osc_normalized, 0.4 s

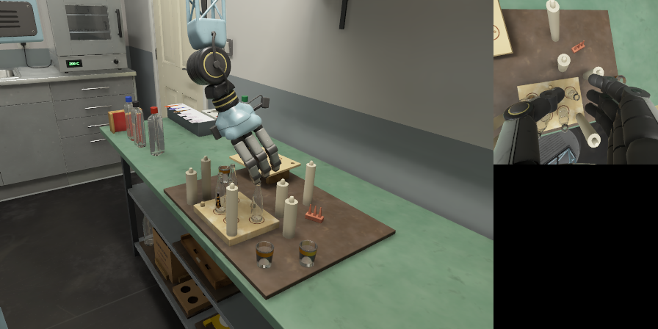R 505 -404 186, 26 -36 -90, -54 -82 17, 39, tips 0 -32 176, 30 30 178, 0 30 178, -30 30 178. Base. Camera -187 -835 550, 76 51 -40, 57 -82 2

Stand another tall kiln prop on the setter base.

[0.533, -0.115, 0.164, 0.037, -0.026, -0.049, 0.49, 0.000, 0.000, 0.000, 0.000, 0.000, 0.000, 0.000, 0.000, 0.000, 0.000, 0.000, 0.000, 0.000, 0.000, 0.000]
